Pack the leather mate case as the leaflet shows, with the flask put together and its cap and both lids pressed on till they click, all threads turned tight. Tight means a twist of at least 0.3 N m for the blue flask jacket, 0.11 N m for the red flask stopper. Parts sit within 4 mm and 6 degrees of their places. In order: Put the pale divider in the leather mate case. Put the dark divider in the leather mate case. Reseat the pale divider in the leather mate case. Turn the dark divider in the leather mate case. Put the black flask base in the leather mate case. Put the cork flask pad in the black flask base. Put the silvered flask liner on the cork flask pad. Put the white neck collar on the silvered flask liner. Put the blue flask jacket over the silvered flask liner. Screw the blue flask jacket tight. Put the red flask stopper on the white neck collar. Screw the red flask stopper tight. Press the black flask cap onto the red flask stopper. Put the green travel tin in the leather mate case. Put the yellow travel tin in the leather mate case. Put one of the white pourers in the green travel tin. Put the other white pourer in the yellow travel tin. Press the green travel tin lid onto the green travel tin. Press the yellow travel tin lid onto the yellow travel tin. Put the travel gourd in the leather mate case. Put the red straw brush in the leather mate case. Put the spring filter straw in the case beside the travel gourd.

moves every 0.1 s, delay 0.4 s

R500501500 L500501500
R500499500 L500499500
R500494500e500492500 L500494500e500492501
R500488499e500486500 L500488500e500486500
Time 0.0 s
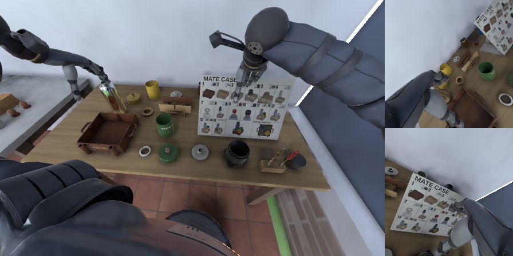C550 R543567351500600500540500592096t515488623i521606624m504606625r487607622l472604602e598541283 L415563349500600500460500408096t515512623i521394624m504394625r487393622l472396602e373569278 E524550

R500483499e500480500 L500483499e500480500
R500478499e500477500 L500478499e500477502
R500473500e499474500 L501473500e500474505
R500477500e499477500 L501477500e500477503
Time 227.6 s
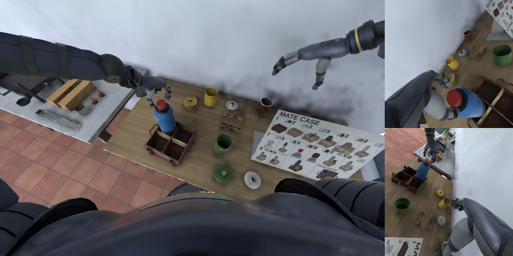C560 R590576343500600500418500558096t515480619i522613620m504614621r488615617l472609599e638547260 L467605344500600500432500427054t515488625i524419625m506419625r490460566l479461559e392518289 E495560

L502501500501450500500e530497524
L502501500501447500500
L501503500500446500500e543498527
L500508499499446501500
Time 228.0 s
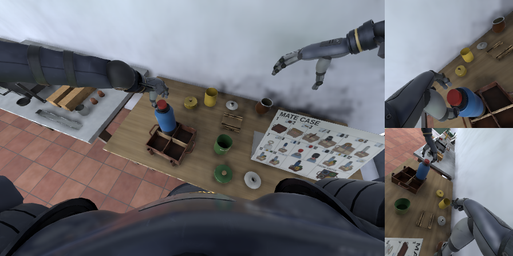C560 R590576343500600500418500558096t515480619i522613620m504614621r488615617l472609599e638547260 L467605345500600499469499405054t515488625i524419625m506419625r490460566l479461559e392524292 E495560

L500511500499446501500e543509523
L500513499499446500500e540516520
L500511499499456500500t500495500i500505500m500505500e529516514
L500507499500477501500
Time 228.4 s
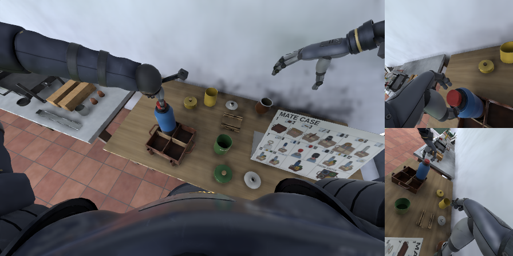C560 R590576343500600500418500558096t515480619i522613620m504614621r488615617l472609599e638547260 L467605345501600501553500415054t515488625i524419625m506419625r490460566l479461559e411525306 E495560

L500503499500494500500t500495500i500505500m500505500
L499501499t500496500i500505500m500505500
Lt500496500i500505500m500505500
Lt500496500i500505500m500505500
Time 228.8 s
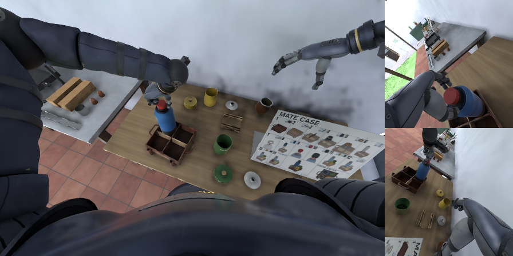C560 R590576343500600500418500558096t515480619i522613620m504614621r488615617l472609599e638547259 L467609345500600500594500466052t515487625i524420625m506420625r490460566l479461559e422531311 E495560

Lt500495500i499499500m500500501
Lt500496499i499502500m500501500
Lt501489498i499506499m500506498r500500498l500500498
Lt501482495i499512497m500511496r500500497
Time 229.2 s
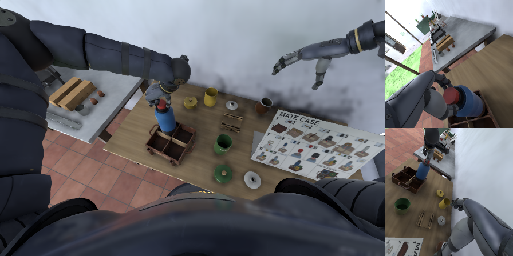C560 R590576343500600500418500558096t515480619i522613620m504614621r488615617l472609599e638547260 L467610345500600501596500471040t515481625i524426625m506427625r490460566l479461559e423531312 E495560

Lt501480495i499512497m500511496r500500497l501500497
Lt502479495i499513498m499512497r500500497
Lr500500497l501499498
Lm500511497r500500497l500500498
Li498511497r500500497l500500498
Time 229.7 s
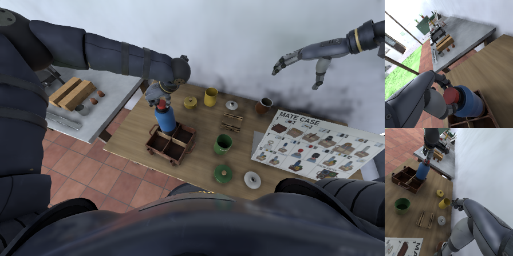C560 R590576343500600500418500558096t515480619i522613620m504614621r488615617l472609599e638547260 L467610345500600500596500471035t515478624i524428625m506428625r490460563l479461557e423531311 E495560

L500501500500509500500
L500501500500527500500r500499497l500499498
L500501500500541500500e477488489
L500501500500546500500
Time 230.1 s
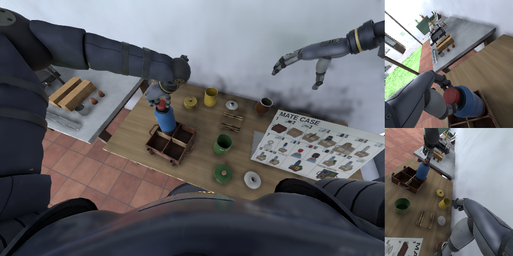C560 R590576343500600500418500558096t515480619i522613620m504614621r488615617l472609599e638547260 L467610345500600501596500471035t515479624i524429626m506429625r490460560l479460554e423531312 E495560

L500502500500546500500r500499499l500499499
L500501500500546499500e465493480
L500501500500546499500
L500502500500546500500r500499499l500499499e465497476
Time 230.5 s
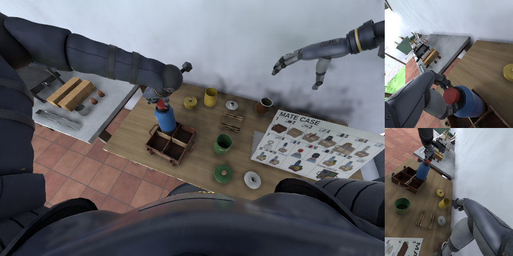C560 R590576343500600500418500558096t515480619i522613620m504614621r488615617l472609599e638547260 L467610345500600500567500426035t515479624i524429625m506429625r490459557l478460552e414528308 E495560

L501502499500546500500
L501501499500546500500e474496478
L500502500500541499500
L500502500500531499500e495488490
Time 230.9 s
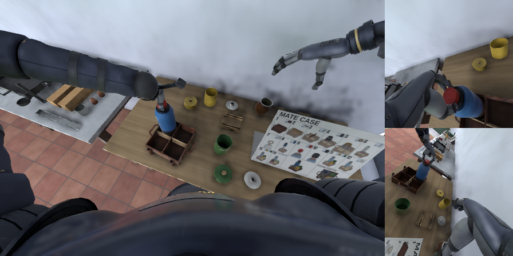C560 R590576343500600500418500558096t515480619i522613620m504614621r488615617l472609599e638547260 L467610345500600500513500401035t515479624i524429625m506429625r490459557l478459551e402526301 E495560

L501501499500523500500
L502502499500520500500e511479500
L501502500500519500500e512481501
L500501500500519500500e499500499
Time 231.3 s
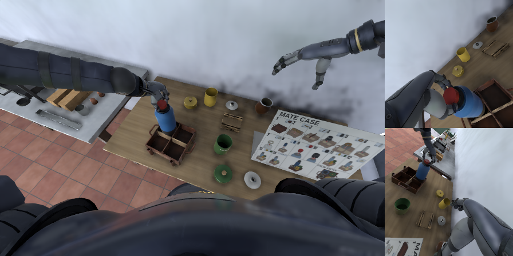C560 R590576343500600500418500558096t515480619i522613620m504614621r488615617l472609599e638547260 L467610345500600500451500413035t515479624i524429625m506429625r490458556l478458551e392525292 E495560

L500502500500519500500e483524497
L500502500500520500500e478538497
L499501500500520499500e481540497
L500501499500521499500e485541498
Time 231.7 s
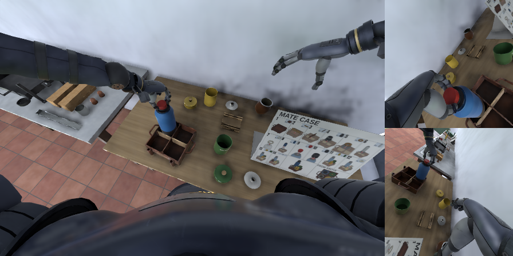C560 R590576343500600500418500558096t515480619i522613620m504614621r488615617l472609599e638547260 L467610345500600500425500434035t516479624i524429625m506429625r490458556l478458551e394518291 E495560

L501502499500529500500e493544503
L500502500500539500500
L500502500500545500500
L501502500500547500500
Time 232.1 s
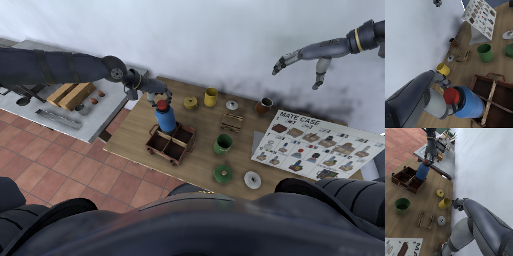C560 R590575343500600500418500558096t515480619i522613620m504614621r488615617l472609599e638547259 L468610345501600500409500459035t516479624i524429625m506429625r490458556l478458551e387535290 E495560

L501502499500547500500e530510525
L501501499500545500500t500478494r499499500
L501501499500531500500
hold
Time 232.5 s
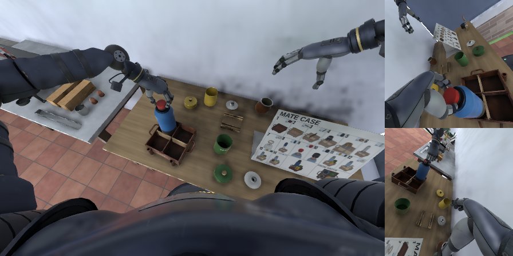C560 R590575343500600500419500558096t515480619i522613620m504614621r488615617l472609599e638547260 L467609345500600499401500513035t516479624i524429625m506429625r490458556l478458551e389546295 E495560

hold
L499501499501517500500e514496509
L500501499500533500500
L501502500500539500500
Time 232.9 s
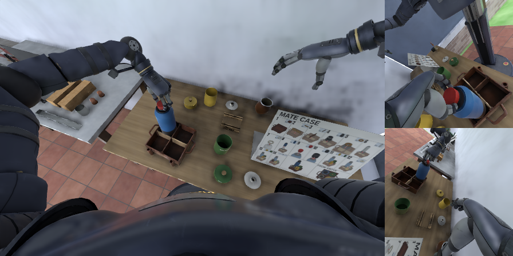C560 R590576343500600500418500558096t515480619i522613620m504614621r488615617l472609599e638547259 L467610345500600499421501562035t515479624i524429625m506429625r490457556l478458551e401551304 E495560

L501501500500537500500e530497515
L500501500500523501500
L499501499500508501500
hold
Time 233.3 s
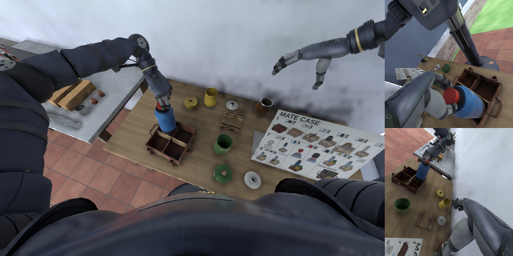C560 R590576343500600500419500558096t515480619i522613620m504614621r488615617l472609599e638547259 L467610345500600500451500587035t516479624i524429625m506429625r490457556l478458551e410551309 E495560

hold
Lt497478495
hold
L500501500500506500500
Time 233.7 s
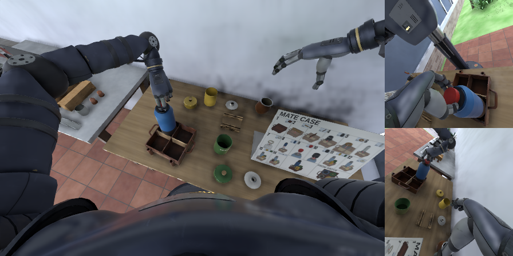C560 R590575343500600500418500558096t515480619i522613620m504614621r488615617l472609599e638547260 L467610345500600500469500595035t518479624i524429625m506430625r490457556l478458551e415550311 E495560

L500501500500514500500t496478494
L500501499500513500500
hold
hold
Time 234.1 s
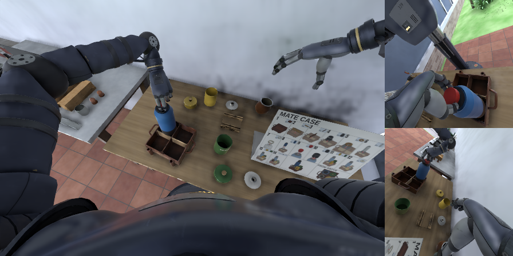C560 R590575343500600500418500558096t515480619i522613620m504614621r488615617l472609599e638547260 L467610345500600500472500596035t518479625i524429625m506430625r490457556l478458551e416550311 E495560

Lt495478494
hold
L500501499500506500500
L500501499500514500500
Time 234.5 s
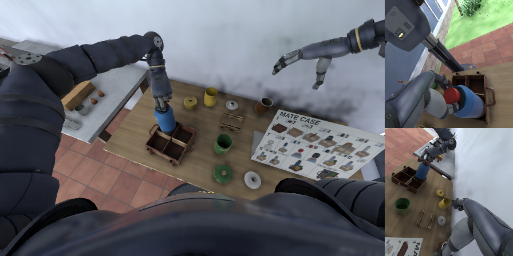C560 R590575343500600500418500558096t515480619i522613620m504614621r488615617l472609599e638547260 L467610345500600500483500599035t518479624i523429625m506430625r490457556l478458551e417550312 E495560

L500501500499513500500t494479494
hold
Lt490479494i500511498
hold
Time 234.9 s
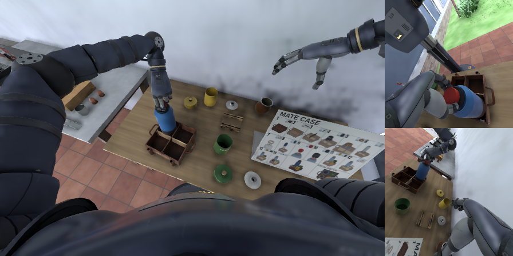C560 R590575343500600500418500558096t515480619i522613620m504614621r488615617l472609599e638547260 L467610345500600500489500599035t518479624i523429625m506430625r490457556l478458551e418550312 E495560

L500501499t495482496i500510498m501508497
Lt495491498i500504499m500504499
Lt500501500i499500500m500499500
Lt499502500i499498500m500498500
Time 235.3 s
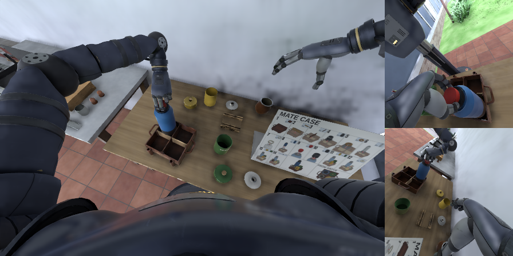C560 R590575343500600500418500558096t515480619i522613620m504614621r488615617l472609599e638547260 L467610345500600499496501600034t520479624i524428625m505431625r490457556l478458551e420550313 E495560

Lt499502500i499497500m500497500
Lt499503500i500496500m500496500
Lt498508500i500491500m500490500r500501502l500501501
Lt496508500i501493500m501491500r500500504l501503503
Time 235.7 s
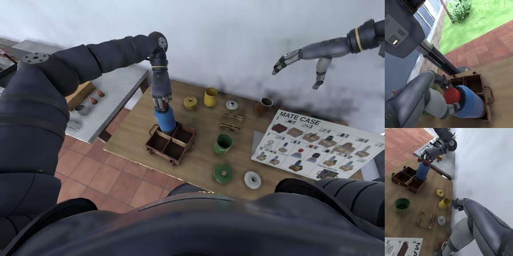C560 R590575343500600500418500558096t515480619i522613620m504614621r488615617l472609599e638547260 L467610345500600499497501600037t521481625i523428625m505430625r490457556l478458551e420550313 E495560

Lt496504500r501503505l501502505
Lr500502506
Lm500499500r500500504l500500502
Lr500499503l500500502
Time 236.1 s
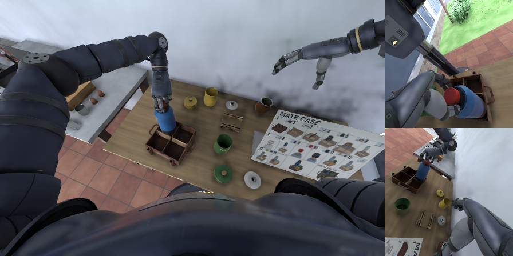C560 R590575343500600500418500558096t515480619i522613620m504614621r488615617l472609599e638547260 L467610345500600499497501600051t519487625i523420626m505422625r490458557l478459551e421550313 E495560

Lt499500500r500500502
Ll500500502
Lr500501501
Rl500502499 Ll501500502
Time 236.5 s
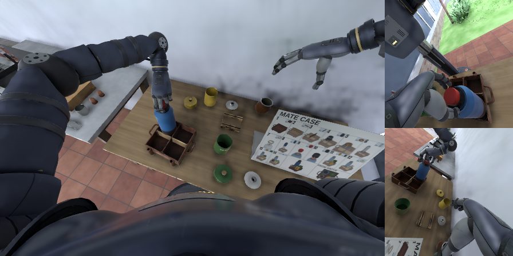C560 R590575343500600500418500558096t515480619i522613620m504614621r488615617l472609599e638547260 L467610345500600499497501600056t516489625i524418625m506418625r490459564l478460556e421550313 E495560

Lr500500501
Rt500502501i500498502m500498501r500486503l500499500
Rt500505503i501494504m501496503r500451496l502472509
Rt500508504i502493504m502494504r502432470l505441498
Rt500506503m502494503r502449452l506436468
Rr502478461l504462456
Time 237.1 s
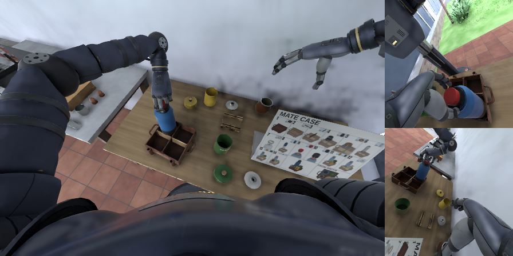C560 R590575343500600500418500558096t515480619i522613620m504614621r488614617l472610598e638547260 L467610345500600499497501600056t515489625i524418625m506418625r490460566l479460559e421550313 E495560

Rr501495482l502490470
Rr500499495l500500487
Rt500502500i500498500m500498500r500500494l501501494
R505504493500503500500t500510501i500490501m500489500 L500492500
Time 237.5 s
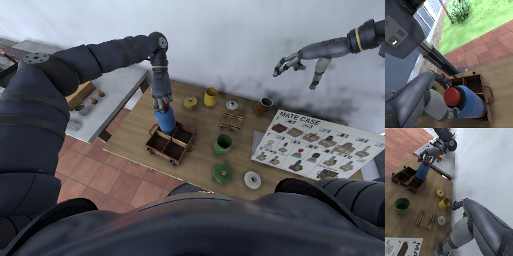C560 R590575343500600500418500558096t515487623i523607624m506607625r489542580l478541582e638547260 L467610345500600499497501600056t515489625i524418625m506418625r490460566l479460559e421550313 E495560

R513509483500506500500t500506502i500497501m500496501 L499479500e498485499
R522515472500510500500t500502501i500499501m500499500 L491472497501492500500
R528519463500513500500t500503500i500496500m500496500 L481472493501481500500
R530520460500515500500i500495500m500496500 L472478491500474500500
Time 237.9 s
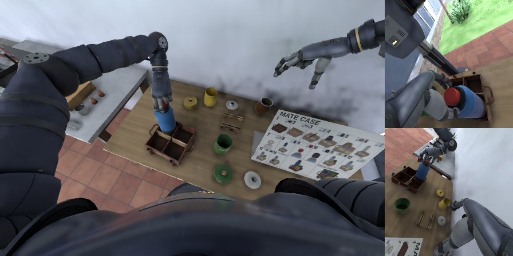C560 R590575343500600500419500558096t515489623i523604625m506605625r490540568l479539560e638547260 L467609344500600499497501600056t515489625i524418625m506418625r490460566l479460559e421550313 E495560

R530519460500515500500t500503500m500496500 L466484492499470500500e456491477
R530520461500515500500t500507501i500498500m500496500e490514445 L464488492500468500500e454493473
R531521461500515500500t500500499i501500500m500499500e486514447 L465490492500468500500e454495468
R531521461499515500500t500505500i500497500m500498500e482511449 L466490491500468500500e459495466
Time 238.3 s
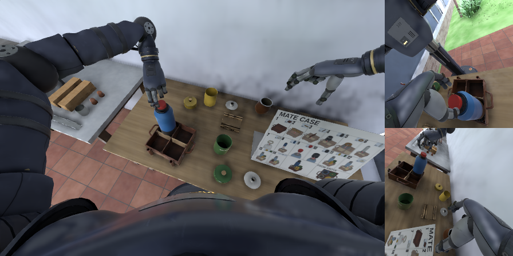C560 R600583330500600500430500571086t515496625i523597626m506598625r490540566l479539559e639551243 L462598343499600500479500598056t515489625i524418625m506418625r490460566l479460559e413545310 E495560

R531521460499515500500t500497500i500500499m500501500e479509452 L466490491500468500500e462495464
R531521461500515500500t500498500i500501500e476508455 L466490491500469499500e464496460
R531521461500515500500i500501500e474508458 L465491491500469499500e467498458
R532521461500515500500e473507463 L466490491500468500500e471498457
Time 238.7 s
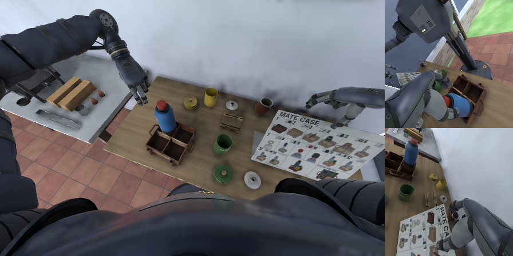C560 R614591312500600501448499585080t515500625i524595626m506595625r490540566l479539559e635557218 L447592339499600500436500577056t515489625i524418625m506418625r490460566l479460559e394542298 E495560

R532521461499515500500e473506467 L466490491500468500500e475500456
R532521461499515499500e474506471 L466490491500468500500e477502456
R531521462500515499500e476494473 L466491492499469500500e481502458
R525518468500512500500e485459479 L471492493499474500500
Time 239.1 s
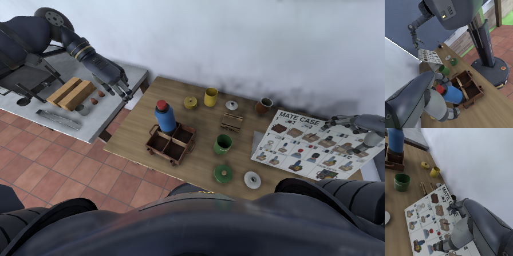C560 R628600295500600501469499595082t515499625i524595625m506595625r490540566l479539559e625561198 L432588336500600500407500538056t515489625i524418625m506418625r490460566l479460559e378541281 E495560

R519513475500509500500e495431491 L478494495500480500500e494501482
R516511480499508500500e499432501 L483496497500483500500
R516511482500508500500e499448506 L484497497500484501500
R520514477500509500500e499459508 L479494495500481501500
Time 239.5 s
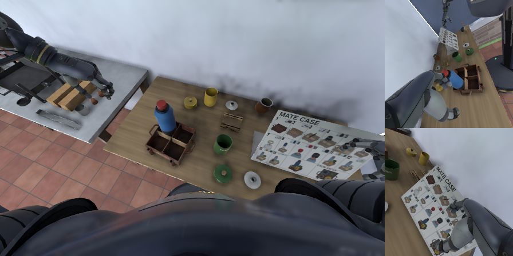C560 R643609277500600501493499600082t515499624i524595625m506595625r490540566l479539559e612556183 L416582331501600499401501487056t515489625i524418625m506418625r490460566l479460559e366542258 E495560

R527518466500513500500e498467508 L472491492500474500500
R531521461500515500500e498482504 L470491491501472500500
R531522460500515499500e499498500 L473492492500475500500
R530525463500514499500e499509496 L482495495500483500500
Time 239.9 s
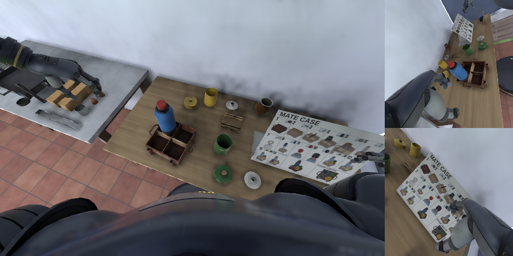C560 R649613269500600500504500600082t515499624i524595625m506595625r490540566l479539559e612536183 L409580330500600499407500464056t515489625i524418625m506418625r490460566l479460559e364543251 E495560

R529529465500514500500 L493499499500493500500
R526535469499513500500
R523540472499511500500
R519544477500509500500
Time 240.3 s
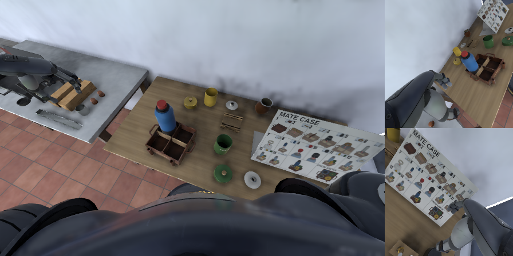C560 R662622252500600500525500597082t515499624i524595625m506595625r490540566l479539559e612529185 L397576327501600500427501432056t515489625i524418625m506418625r490460566l479460559e363546238 E495560

R514547483500506500500e505537501
R508544490499504499500e504531504
R504535496e503526504
R501522499e502517503
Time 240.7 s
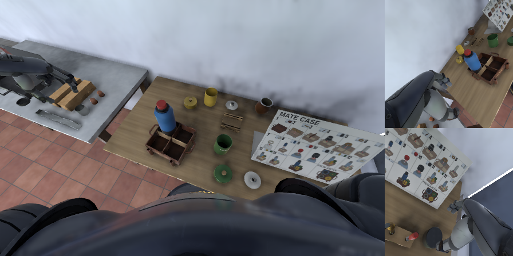C560 R673638238499600500543500590082t515499624i524595625m506595625r490540566l479539559e612540182 L396576326501600500429501429056t515489625i524418625m506418625r490460566l479460559e362547236 E495560

R499509500500500500500e502505502
Re500497500
hold
R500501500
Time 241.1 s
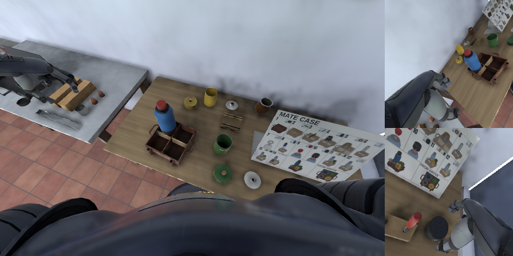C560 R676655234500600500548500588082t515499624i524595625m506595625r490540566l479539559e613556184 L396576326501600500429501430056t515489625i524418625m506418625r490460566l479460559e362546236 E495560

R501506500
R501514500
R500521501
R500525500
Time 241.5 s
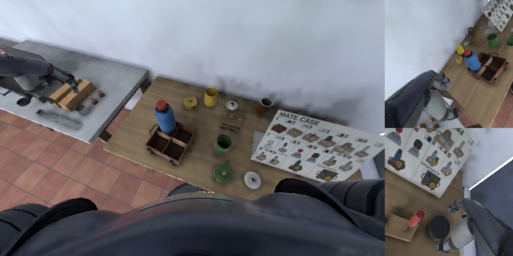C560 R676656234500600500548500588082t515499624i524595625m506595625r490540566l479539559e614558184 L396576326501600500429501430056t515489625i524418625m506418625r490460566l479460559e362547236 E495560

R500523500
R500517500
R500510500
R500505500
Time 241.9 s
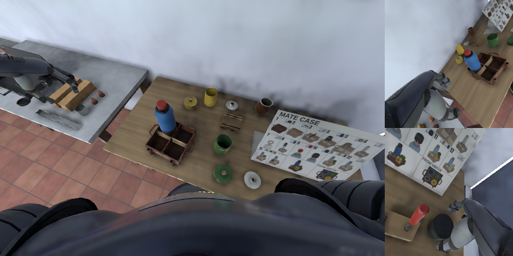C560 R677662234500600500548500588082t515499624i524595625m506595625r490540566l479539559e614563185 L396576326501600500429501430056t515489625i524418625m506418625r490460566l479460559e362547236 E495560

hold
Ri500499500m500499500
Rt500505500i500495500m500495500
Ri500495500
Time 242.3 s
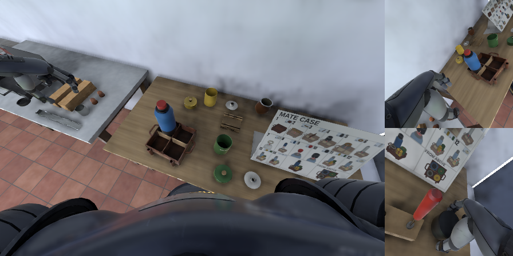C560 R677668234500600500548500588082t515499624i524595625m506595625r490540566l479539559e613570187 L396576326501600500429501430056t515489625i524418625m506418625r490460566l479460559e362547236 E495560

Rt500504500i500495500m500495500
Rt500504500i500495500m500495500
Rt500504500i500495500m500495500
Rt500504500i500495500m500495500
Rt500504500i500495500m500495500
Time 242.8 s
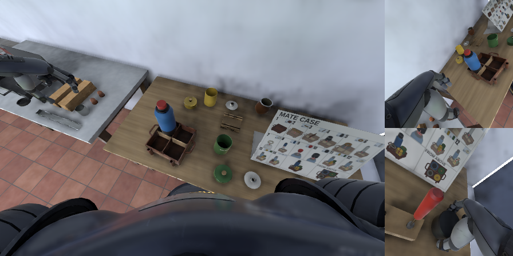C560 R677669234500600500548500588073t515503625i524590625m506591625r490540566l479539559e613570187 L396576326501600500429501430056t515489625i524418625m506418625r490460566l479460559e362547236 E495560

Rt500499500i500501500m500495500
Rt500508500i500497500m500497499
Rt501521498i499491499m500493498r500500497l500500498
Rt502533495i499485499m500487497
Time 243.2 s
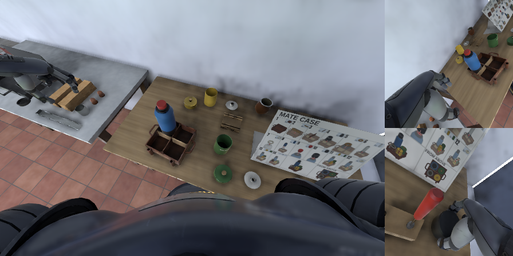C560 R677669234500600500548500588064t515506624i524585625m506585626r490540566l479539559e613570187 L396576326501600500429501430056t515489625i524418625m506418625r490460566l479460559e362547236 E495560

Rt502533495i499484499m500485497r500500497l501500497
Rt502533494i499481498m500482496r500500497
Rl501501498
Ri498482498r500500497l500501498
Rm499483497l500500498
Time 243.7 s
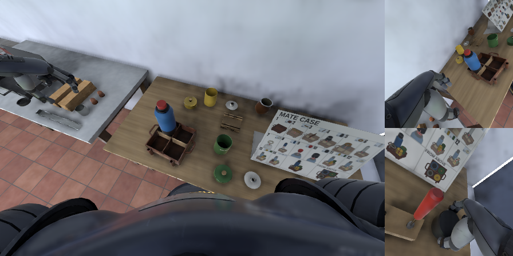C560 R677669234500600500548500588061t515509624i524584625m506584625r490540564l479539557e613570187 L396576326501600500429501430056t515489625i524418625m506418625r490460566l479460559e362547236 E495560

Rr500501497l500500498
R500492500
R499478500r500501498l500501498
R496464503500498500500e501462492
R492454508500496500500r500501498l500501499e501453493
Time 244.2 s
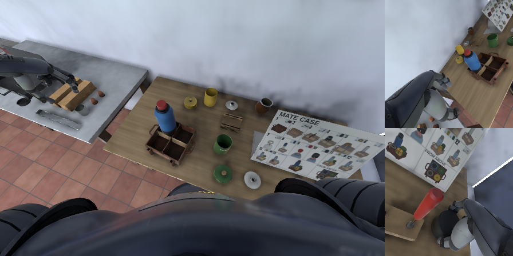C560 R677669234500600500548500588060t515508624i524584625m506583625r490540559l479540553e613570187 L396576326501600500429501430056t515489625i524418625m506418625r490460566l479460559e362547236 E495560

R487451514500494500500e500453494
R482454519500491500500e497456497 L500501500
R477458523500489501500r500502499e496461499
R473462527500487501500e496466501
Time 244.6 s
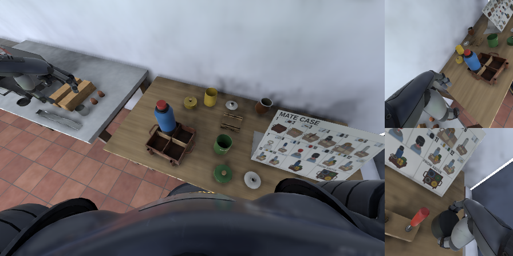C560 R675656235500600500546500589060t515508624i524584625m506583625r490541557l478541552e613561184 L396576326501600500429501430056t515489625i524418625m506418625r490460566l479460559e362546236 E495560

R471466530501485500500e497468504
R469470533501484500500e499473506
R467473534500484501500
R466475535500483501500
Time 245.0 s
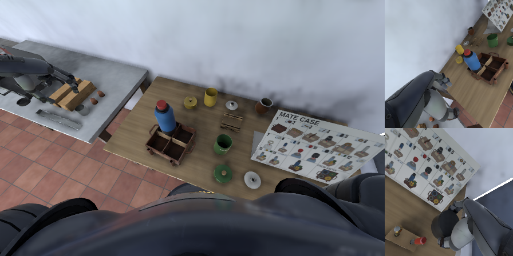C560 R665634246500600499530501595060t515508624i524584625m506583625r490543556l478541551e612538183 L396576326501600500429501430056t515489625i524418625m506418625r490460566l479460559e362547236 E495560

R466475535501483500500
R467475535501484500500
R467475534500483501500e506482515
R466475534500483501500e507483517
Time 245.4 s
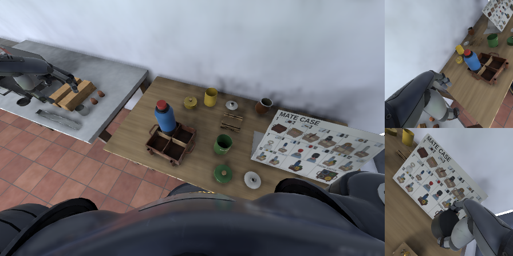C560 R653623259500600499509501600060t515508624i524584625m506583625r490543556l478541551e613529186 L396576326501600500429501430056t515489625i524418625m506418625r490460566l479460559e362547236 E495560

R466475535500483500500e507486517
R466475535500484500500e508489518
R466475535501484501500e510491520
R467475535501483501500
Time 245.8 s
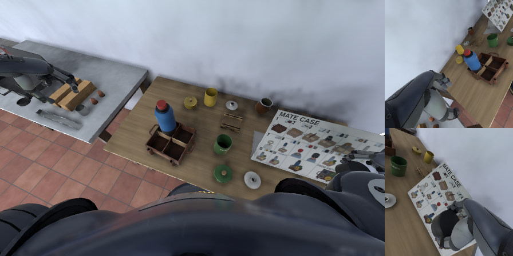C560 R638611274500600500483500598060t515508624i524584625m506583625r490543556l478541551e615521192 L396576326501600500429501430056t515489625i524418625m506418625r490460566l479460559e362547236 E495560

R467475535500483500500
R466475535500484500500
R466475535500484501500
R467475535501483501500
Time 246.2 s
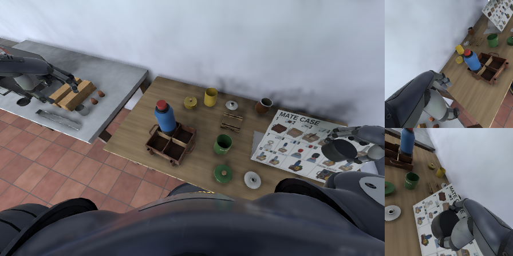C560 R623599290500600500459500591060t515508624i524584625m506583625r490543556l478541551e619515200 L396576326501600500429501430056t515489625i524418625m506418625r490460566l479460559e362547236 E495560

R467475535501483501500e517507536
R467475534500484500500
R471478530500486500500
R478483524501489501500
